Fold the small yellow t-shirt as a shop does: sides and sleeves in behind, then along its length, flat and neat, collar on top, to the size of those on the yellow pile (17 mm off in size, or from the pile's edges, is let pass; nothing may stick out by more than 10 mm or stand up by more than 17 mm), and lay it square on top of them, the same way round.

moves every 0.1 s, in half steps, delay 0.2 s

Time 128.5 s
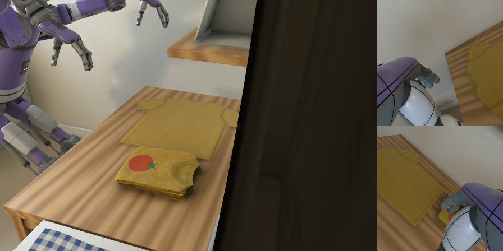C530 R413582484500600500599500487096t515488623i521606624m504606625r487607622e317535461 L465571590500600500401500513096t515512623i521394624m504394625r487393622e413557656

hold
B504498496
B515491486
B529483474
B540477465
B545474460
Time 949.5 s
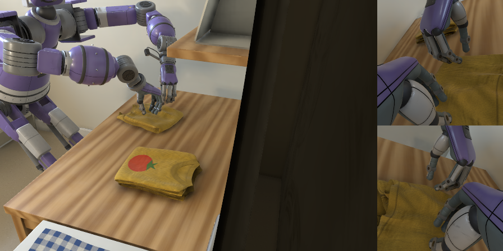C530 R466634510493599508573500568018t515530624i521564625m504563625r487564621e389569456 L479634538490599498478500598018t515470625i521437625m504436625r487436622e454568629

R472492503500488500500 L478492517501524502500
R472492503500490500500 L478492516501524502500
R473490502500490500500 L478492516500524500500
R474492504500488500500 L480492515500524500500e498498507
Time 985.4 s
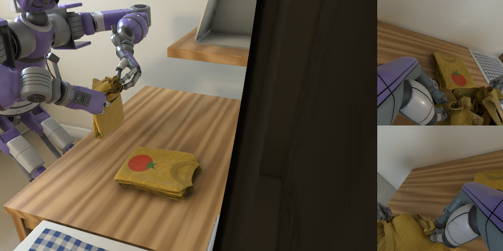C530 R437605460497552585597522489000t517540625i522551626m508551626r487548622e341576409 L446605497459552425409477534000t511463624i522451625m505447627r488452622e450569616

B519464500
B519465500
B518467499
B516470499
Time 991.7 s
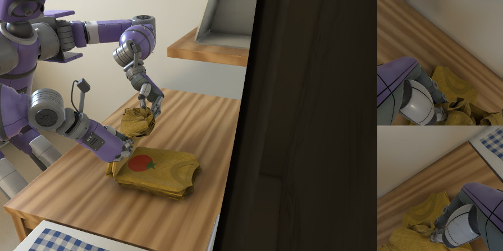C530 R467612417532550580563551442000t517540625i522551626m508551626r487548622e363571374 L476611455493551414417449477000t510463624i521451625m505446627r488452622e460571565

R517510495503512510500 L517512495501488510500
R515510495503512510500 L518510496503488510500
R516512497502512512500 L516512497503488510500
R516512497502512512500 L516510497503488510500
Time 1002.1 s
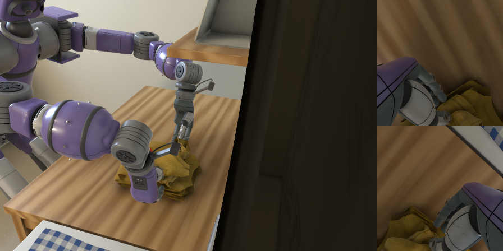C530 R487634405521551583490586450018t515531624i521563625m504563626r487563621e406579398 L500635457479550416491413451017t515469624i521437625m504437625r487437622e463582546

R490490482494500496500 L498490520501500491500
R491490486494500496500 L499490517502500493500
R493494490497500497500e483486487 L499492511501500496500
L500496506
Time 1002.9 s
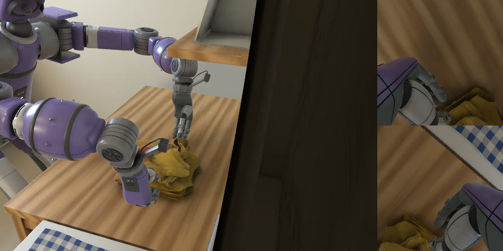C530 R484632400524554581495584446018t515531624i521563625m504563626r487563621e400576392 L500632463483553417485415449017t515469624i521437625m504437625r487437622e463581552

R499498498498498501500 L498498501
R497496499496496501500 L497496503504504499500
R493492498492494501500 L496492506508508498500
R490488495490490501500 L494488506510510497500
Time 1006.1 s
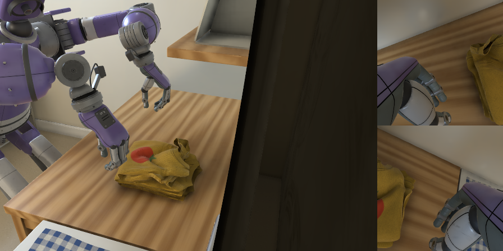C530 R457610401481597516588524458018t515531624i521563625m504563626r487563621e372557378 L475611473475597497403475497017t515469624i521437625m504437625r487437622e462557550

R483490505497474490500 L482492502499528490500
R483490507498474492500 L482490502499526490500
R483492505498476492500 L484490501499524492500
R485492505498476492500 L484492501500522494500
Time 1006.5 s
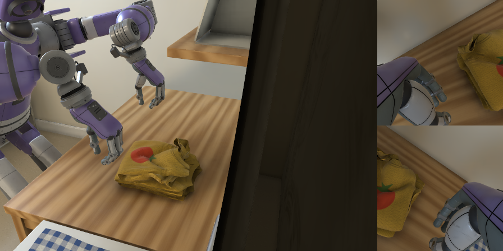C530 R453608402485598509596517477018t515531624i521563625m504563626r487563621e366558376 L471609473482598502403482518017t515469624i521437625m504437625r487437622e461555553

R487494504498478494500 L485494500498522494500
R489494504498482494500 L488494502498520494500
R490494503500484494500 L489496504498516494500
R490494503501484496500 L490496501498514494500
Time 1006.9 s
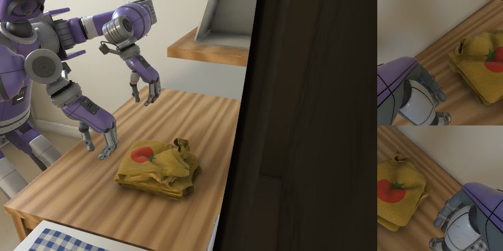C530 R450607403489599505599511494018t515531624i521563625m504563626r487563621e361560375 L468607474488599504407488534017t515469624i521437625m504437625r487437622e460555556

R490496503499488496500 L492496501499512496500
R494498502499490496500 L494496500499510498500
R496498501 L496498501499506498500
R498498501500496500500 L498498501499504498500
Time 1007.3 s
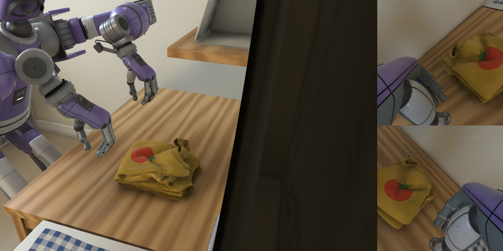C530 R448605404493600503600507504018t515531624i521563625m504563626r487563621e358561374 L466606474492600504410491544017t515469624i521437625m504437625r487437622e459555558

hold
hold
hold
L506502498496496499500t500506500i500494500m500494500r500494500
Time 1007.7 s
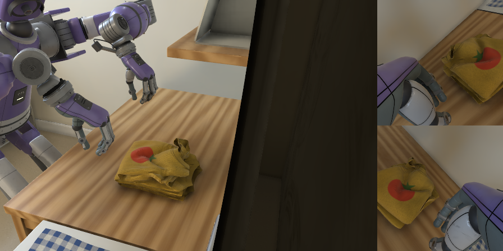C530 R448605404493600503599507507018t515531624i521563625m504563626r487563621e357561374 L465606474493600504412492546017t515469624i521437625m504437625r487437622e459555559

R503502501502498499500 L511504496491492499500r500493500
R505502503502496499500 L515506495487490500500
R507502502500496500500 L517506495485490499500
R511504503500494500500 L520506491485488499500e499506511
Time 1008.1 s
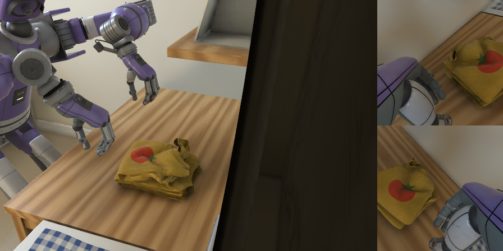C530 R449605404493600504599507509018t515531624i521563625m504563626r487563621e358562374 L467606473494600498409495542028t515475624i521432625m504431625r487431622e459557560

R511504503502492499500 L520508491485486499500
R514506504502490499500 L522508491482486497500
R516506503502490499500 L522510491480486496500
R518506505502488499500 L524510490480484496500
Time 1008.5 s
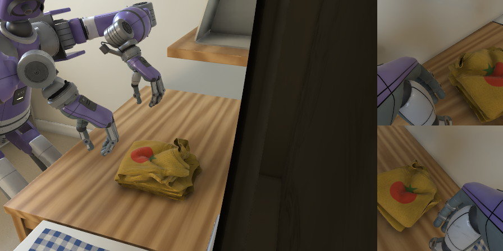C530 R451606405493600504599506514018t515531624i521563625m504563626r487563621e360562374 L472608471496599485406501533029t515475624i521431625m504431625r487430622e459560562

R518506505504488499500 L524512490480484498500
R519506507504486499500 L524512488478482497500
R521506506502486499500 L524512488478482497500
R523508505502486499500 L524514488478482497500
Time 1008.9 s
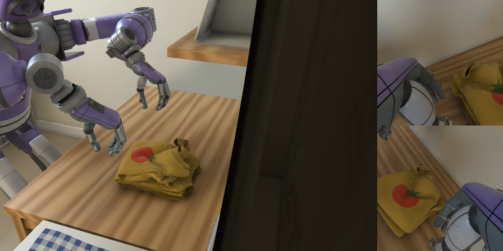C530 R455607406493600506597505524018t515531624i521563625m504563626r487563621e364563375 L477610468501595470403508521029t515475624i521431625m504431625r487430622e460565564

R521508506504486499500 L525514486478482497500
R521508506504486501500e525502507 L524514484476482497500
R523508505503486501500e528498508 L522516484478482497500e504524492
R523506505502486499500 L521516487478482497500e503524491
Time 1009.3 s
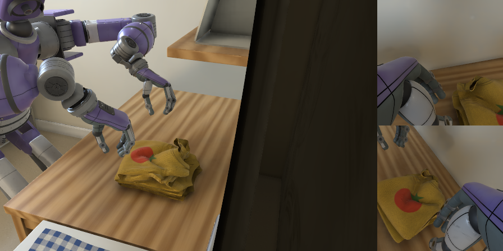C530 R460609407492599507594505534018t515531624i521563625m504563626r487563621e370564376 L483613464508589455401512506029t515475624i521431625m504431625r487430622e460571563

R521506506502488499500 L520516485478482497500e503526491
R518508505502488499500 L519518486478484497500
R518508505502486499500 L518516484480484496500
R516508505503488501500 L518516484480484496500
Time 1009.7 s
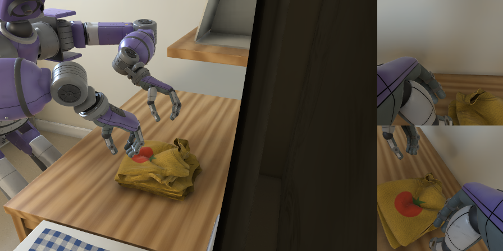C530 R464611409492599508590504543018t515531624i521563625m504563626r487563621e375564378 L488616461517580442402515490029t515475624i521431625m504431625r487430622e461576561

R516506505503490501500 L518516484480484496500
R516504503502490499500 L515516487480484498500
R513504502502490499500 L515514487482486497500
R511504503503492501500 L513514487484488497500
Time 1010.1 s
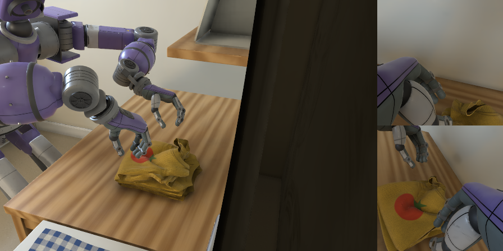C530 R468612410490599509586504551018t515531624i521563625m504563626r487563621e380566380 L492619457527570434404515477029t515475624i521431625m504431625r487430622e461583557

R509502503 L511514488487488498500
R505502503500496500500 L509512489487490498500e501514483
R502502499 L508510491489492497500
hold
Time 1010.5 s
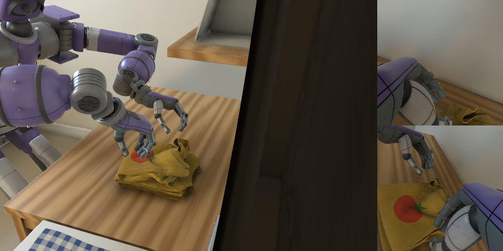C530 R470613410489599509583504555018t515531624i521563625m504563626r487563621e383567381 L495622454534562429407513467029t515475624i521431625m504431625r487430622e461588554

L501502497498498501500
hold
hold
hold
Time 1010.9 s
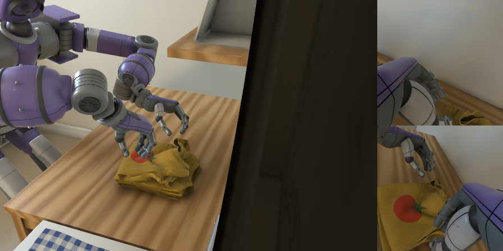C530 R470613410489599509583504555018t515531624i521563625m504563626r487563621e383567381 L496622453536560428407512464029t515475624i521431625m504431625r487430622e462589552

hold
hold
hold
R501500502
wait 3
L504500499499506503500
L510502499500512506500
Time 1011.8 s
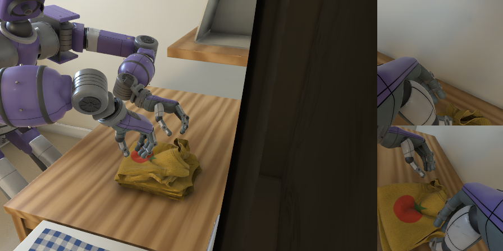C530 R470613410490599509583504555018t515531624i521563625m504563626r487563621e383567381 L496622454536560428407512464029t515475624i521431625m504431625r487430622e462589552

L515504500499516509500
L514506498497518509500
L516506497497520509500
L518506498497522511500
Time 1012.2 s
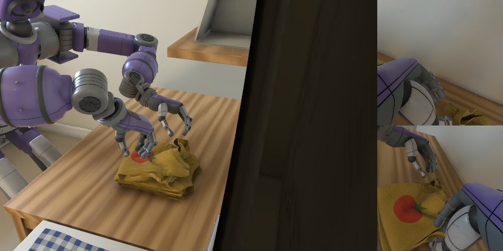C530 R470613410490599509583504555018t515531624i521563625m504563626r487563621e383567381 L498623453524561424403507475029t515475624i521431625m504431625r487430622e461588557

L518506496497524511500
L518506496497524511500
L516506497497522511500e502478506
L516506497497520509500
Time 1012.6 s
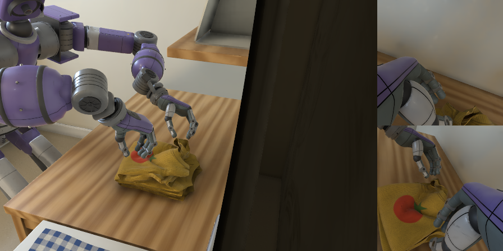C530 R470613410490599509583504555018t515531624i521563625m504563626r487563621e383567381 L501625452505560420400498492029t515475624i521431625m504431625r487430622e460586561

L514504498499516509500
L511504496498514507500
L506504492
L500508487
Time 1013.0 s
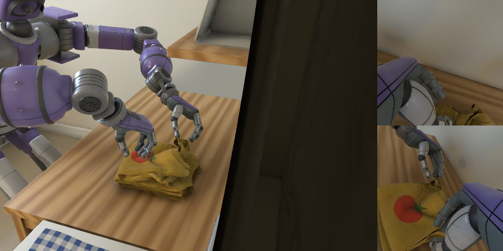C530 R470613410489599509583504555018t515531624i521563625m504563626r487563621e383567381 L503626451491558419401491505029t515475624i521431625m504431625r487430622e461582561

L498512486
L498512486
L498510486
L498508488
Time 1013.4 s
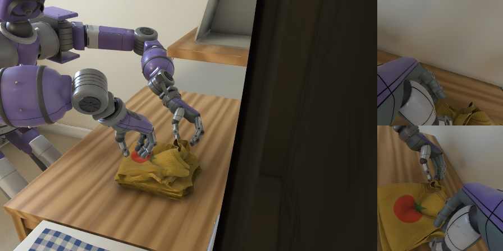C530 R470613410489599509583504555018t515531624i521563625m504563626r487563621e383567381 L503628448490558419401491506029t515475624i521431625m504431625r487430622e461583558

L499506492
L500504494
hold
hold
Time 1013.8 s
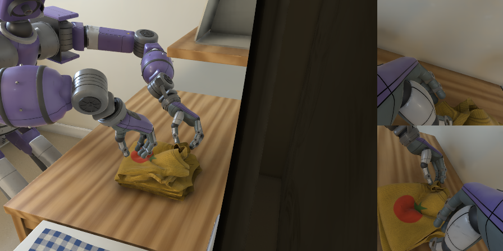C530 R470613410490599509583504555018t515531624i521563625m504563626r487563621e383567381 L503629446490558419401491506029t515475624i521431625m504431625r487430622e462585556

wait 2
Lt500497500i500502500m500503500r500503500
Lt500495500i500505500m500505500r500506500
Lm500505500
Lt500496500i500505500m500505500r500506500
Lt500496500i500505500m500505500r500506500
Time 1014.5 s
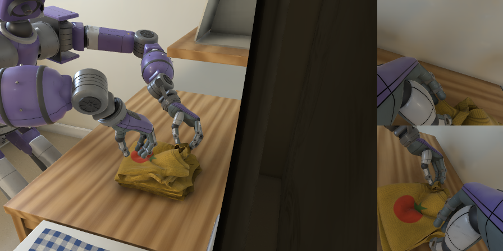C530 R470613410489599509583504555018t515531624i521563625m504563626r487563621e383567381 L503629446490558419401491506021t515471624i521435625m504435625r487435622e462585556

Li500505500m500505500r500506500
Lt500496500i500505500m500506500r500506500
Lt500496500i500505500m500506500r500506500
Lt500496500i500505500m500506500r500506500
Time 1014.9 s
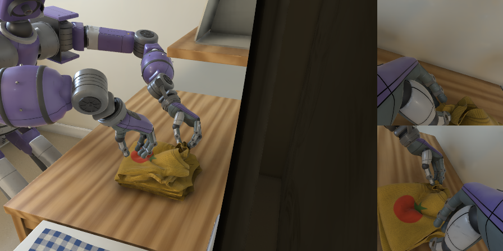C530 R470613410489599509583504555018t515531624i521563625m504563626r487563621e383567381 L503629446490558419401491506012t515467624i521441625m504441626r487442622e462585556

Lt500496500i500505500m500506500r500506500
Lt500496500i500506500m500506500r500506500
Lt500495500i500506500m500506500r500506499
Lt500494500i500507499m500506499
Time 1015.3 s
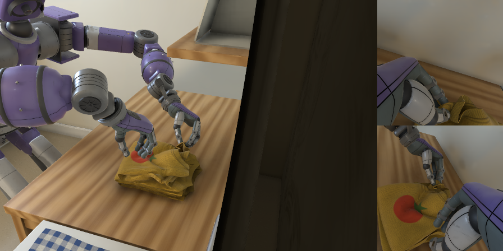C530 R470613410489599509583504555018t515531624i521563625m504563626r487563621e383567381 L503629446490558419401491506002t515464625i521446626m504448626r487449622e462585556

Lt500492499i500507498
Lt501487496i500508497m501506497r500501500
Lt503473489i498516493m501510495
Lt505461480i497523489m502514492
Lt505458477i496525487m502516491
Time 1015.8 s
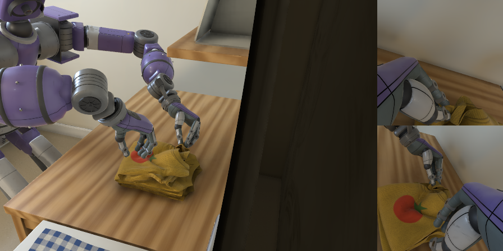C530 R470613410489599509583504555018t515531624i521563625m504563626r487563621e383567381 L503629446490558419401491506000t515464626i522449626m504449627r487453621e462585556

Lt505458478
Lm503514492
hold
hold
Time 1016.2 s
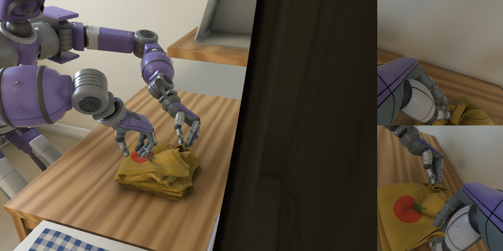C530 R470613410489599509583504555018t515531624i521563625m504563626r487563621e383567381 L503629446490558419401491506000t516463625i522449626m503450627r487453621e462585556

hold
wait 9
L500500500499498503500
L500500500499496504500
L503502501499490509500
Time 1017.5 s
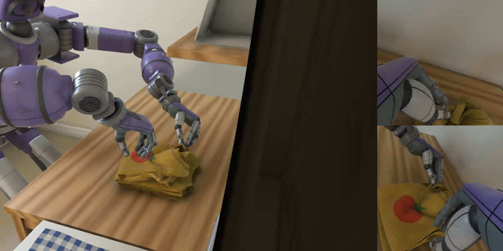C530 R470613410489599509583504555018t515531624i521563625m504563626r487563621e383567381 L503629446490558419401490505000t516463625i522449626m505450627r487453621e462585556

L503502501497486511500
L503502501495482516500
L504500501496480520500
L504502501497480522500e503494491
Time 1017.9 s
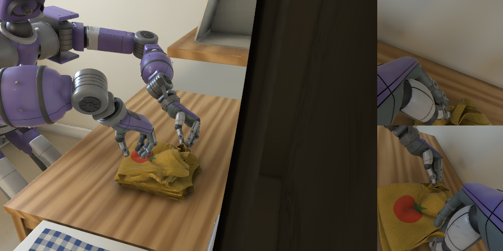C530 R470613410489599509583504555018t515531624i521563625m504563626r487563621e383567381 L504629446493555417402482496000t516463625i522449626m505450627r487453621e461586556

L506502500495478525500
L505502503496476527500
L505500503498478526500
L507500502498480526500
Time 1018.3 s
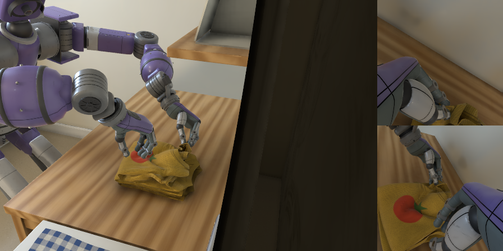C530 R470613410489599509583504555018t515531624i521563625m504563626r487563621e383567381 L505630447497552414409464481000t515463625i522449626m505450627r487453621e462585554

L506502500498480528500
L504502501498482528500
L504500501500484525500e503486489
L504502501501486523500
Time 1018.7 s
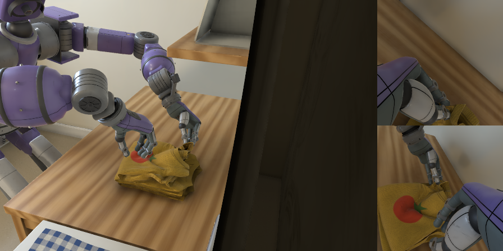C530 R470613410489599509583504555018t515531624i521563625m504563626r487563621e383567381 L506630447500550413422446469000t515463625i522449626m505450627r487453621e463585551

L506502500502488525500
L506504500500490527500
L507504502500488527500
L505506503500490527500
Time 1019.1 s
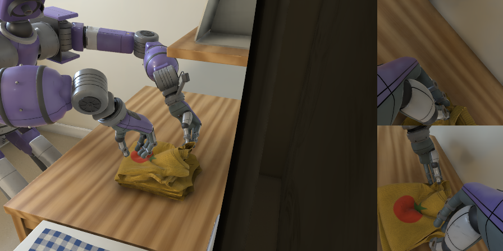C530 R470613410490599509583504555018t515531624i521563625m504563626r487563621e383567381 L507630447498550413437432462000t515463625i522449626m505450627r487453621e463583548

L504506501501490529500
L504506501501492529500
L504506501501494529500
L506508500503494528500
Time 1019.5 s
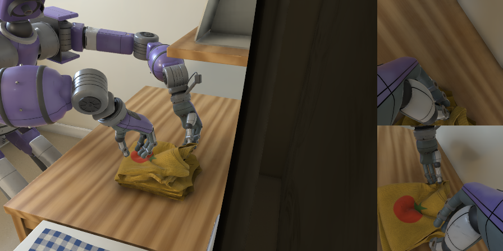C530 R470613410489599509583504555018t515531624i521563625m504563626r487563621e383567381 L508631447494549413456421458000t514463625i522449626m505450627r487453621e463583544

L506506500502496527500
L504504501502496525500
L503506501501498523500
L504506501502498518500
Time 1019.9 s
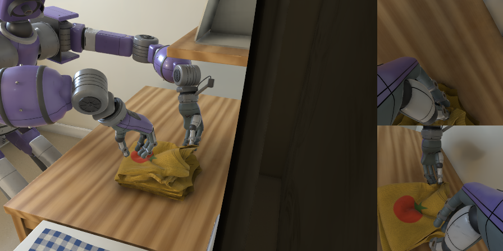C530 R470613410489599509583504555018t515531624i521563625m504563626r487563621e383567381 L509633447487549414474414456000t514463625i522450626m505450627r487453621e463585538

L504506501500498515500
L502502499501500510500
L500502500500500506500
hold
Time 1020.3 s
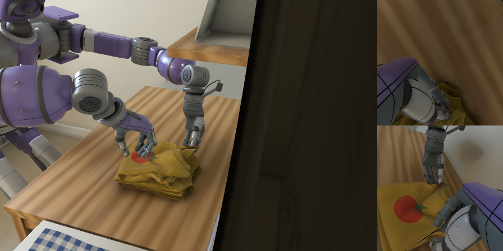C530 R470613410489599509583504555018t515531624i521563625m504563626r487563621e383567381 L509634448482547414485412455000t514463625i522450626m505450627r487453621e463585533

hold
hold
R498500501
R494500500 L496500501 B502501500
R488500502 L490500503 B505501500
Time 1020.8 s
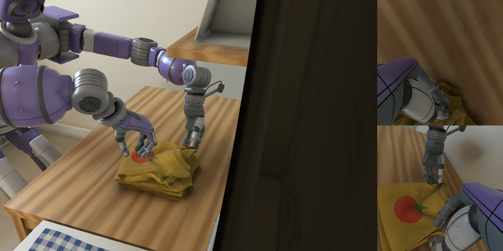C530 R470613410489599509583504555018t515531624i521563625m504563626r487563621e383567381 L509634447482547413486412455000t514463625i522450626m505450627r487453621e463586533

R485500505 L485502505e504492518 B508501500
R480500504 L481502506e503492522 B511501501
R477500505 L477498505 B513501501
R475500506 L475500506 B514502501
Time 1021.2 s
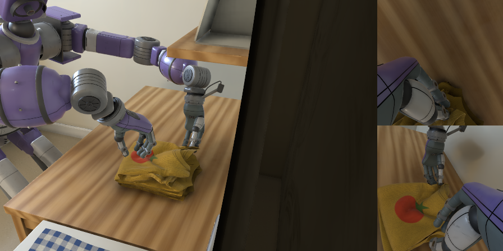C530 R470613410490599509583504555018t515531624i521563625m504563626r487563621e383567379 L509634448482547413486412455000t514463625i522450626m505450627r487453621e466585536

R477502505 L475502506 B513502501
R477500505 L477500507 B512501500
R481498506 L481500506 B509501500
R488500502 L488500502 B506501500
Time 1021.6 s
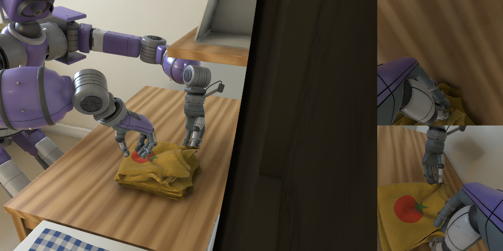C530 R470613410490599509583504556018t515531624i521563625m504563626r487563621e384567375 L510634448482547413486412455000t514463625i522450626m505450627r487453621e472585540

R492500502
hold
L498500501
R500500500
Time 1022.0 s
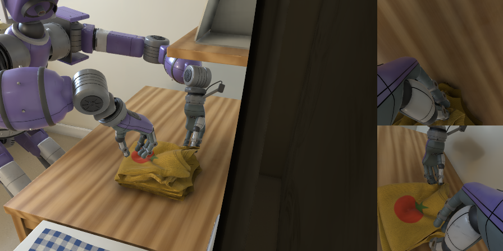C530 R470613410490599509583504556018t515531624i521563625m504563626r487563621e384567374 L510634448482547413486412455000t514463625i522450626m505450627r487453621e473585541

L500500500
hold
hold
hold
hold
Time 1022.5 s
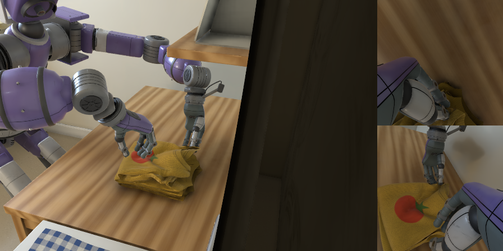C530 R470613410489599509583504556018t515531624i521563625m504563626r487563621e384567374 L509634448482547413486412455000t514463625i522450626m505450627r487453621e473585541

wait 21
R502502499501498497500t500498500i500502500m500502499r500502500
R506504500503498495500t500494500i500507500m500507499r500506500
R513506500504496492500r500506500
R519508500505492490500
R523512501506490486500
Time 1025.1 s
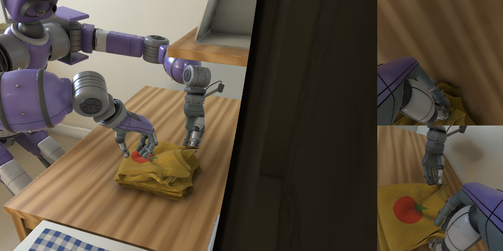C530 R471614410493599511582500557027t515526624i521568625m504568625r487568621e384569374 L509634448482547413486412455000t514463625i522450626m505450627r487453621e473585541

R527514500507488483500
R531514498508486480500
R534518500512486479500
R535520499512486479500
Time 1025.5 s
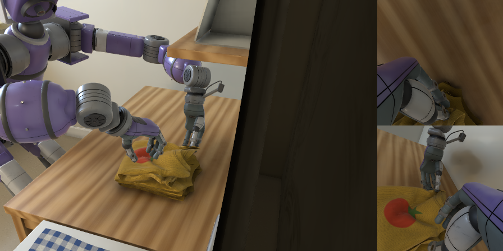C530 R478616411503599516575487564030t515525624i521570625m504570625r487570621e387574375 L509634448482547413486412455000t514463625i522450626m505450627r487453621e473585541

R537520499514486477500
R537520499514486477500
R537522499514484479500
R537520497515486481500
